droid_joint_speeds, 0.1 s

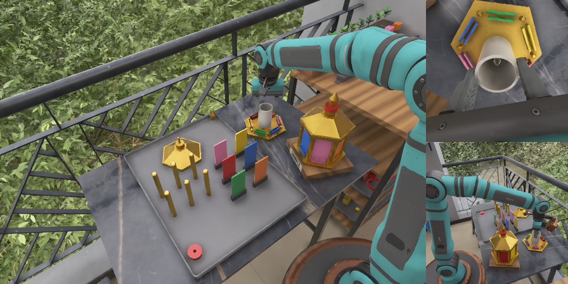R joints 0 7 107 0 66 30, 700 0 819, 0 0 -100, 50 86 0, 52. Camera 5 480 1479, 67 -24 -71, -40 -91 -8

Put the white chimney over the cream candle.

[0.02, -0.01, 0.03, 0.08, -0.05, 0.03, 0.58]
